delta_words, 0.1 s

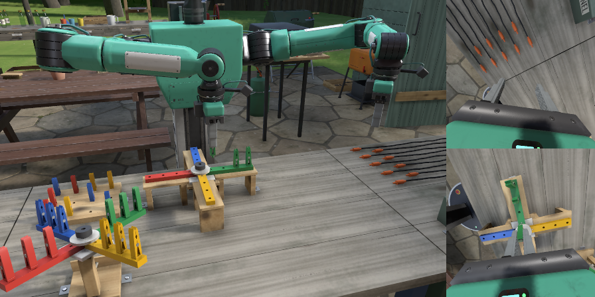R -35 389 832, -1 100 1, 18 1 -98, 11. L 452 372 942, 0 100 0, -42 0 -91, 68. Base. Camera 566, -1 44 90, 100 1 0

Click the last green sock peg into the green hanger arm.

R right 26 down 8 away 4 ccw 2 close 11 L right 0 B500500500
